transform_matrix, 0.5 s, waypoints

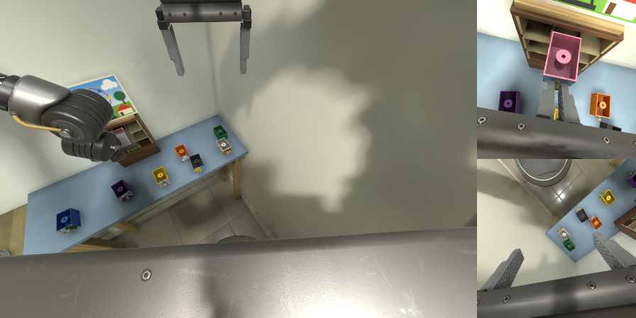R 440 30 480, 0 0 -100, 0 100 0, 110. L 481 380 194, 55 31 -78, 49 -87 0, 8. Base. Camera 121 -3 637, 55 -3 -84, -6 -100 0
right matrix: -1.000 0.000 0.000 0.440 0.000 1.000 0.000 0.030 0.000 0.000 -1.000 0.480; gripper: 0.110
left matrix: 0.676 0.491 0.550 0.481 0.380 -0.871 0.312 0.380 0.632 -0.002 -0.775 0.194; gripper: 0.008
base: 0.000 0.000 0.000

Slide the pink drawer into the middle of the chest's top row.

right matrix: -1.000 0.000 0.000 0.440 0.000 1.000 0.000 0.030 -0.001 0.000 -1.000 0.480
left matrix: 0.675 0.491 0.551 0.487 0.380 -0.871 0.311 0.384 0.633 -0.001 -0.774 0.194; gripper: 0.005
base: 0.000 0.000 -0.001
